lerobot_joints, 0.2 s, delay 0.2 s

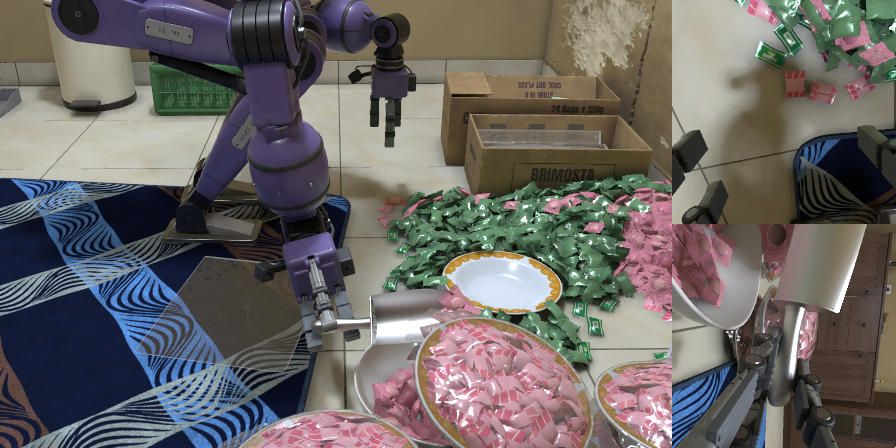R joints 36 52 -64 60 -17 -93 92, 267 -652 163, 19 -98 -11, -19 -15 97, 19. L joints 33 19 -21 110 6 -91 33, 400 100 165, 0 0 -100, 0 -100 0, 128. Torso joints 19. Camera 276 -1444 745, 0 88 -47, 100 0 0
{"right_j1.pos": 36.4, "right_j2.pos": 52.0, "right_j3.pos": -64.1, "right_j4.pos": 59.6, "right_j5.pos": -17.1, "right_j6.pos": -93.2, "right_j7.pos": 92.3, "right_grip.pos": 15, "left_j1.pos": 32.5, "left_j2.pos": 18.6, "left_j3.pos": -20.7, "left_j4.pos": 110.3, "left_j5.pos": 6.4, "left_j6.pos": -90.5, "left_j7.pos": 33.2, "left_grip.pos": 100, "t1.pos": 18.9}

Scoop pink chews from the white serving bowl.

{"right_j1.pos": 36.4, "right_j2.pos": 51.8, "right_j3.pos": -63.9, "right_j4.pos": 59.4, "right_j5.pos": -17.2, "right_j6.pos": -93.4, "right_j7.pos": 93.0, "right_grip.pos": 0, "left_j1.pos": 32.5, "left_j2.pos": 18.6, "left_j3.pos": -20.6, "left_j4.pos": 110.3, "left_j5.pos": 6.4, "left_j6.pos": -90.5, "left_j7.pos": 33.2, "left_grip.pos": 100, "t1.pos": 18.9}
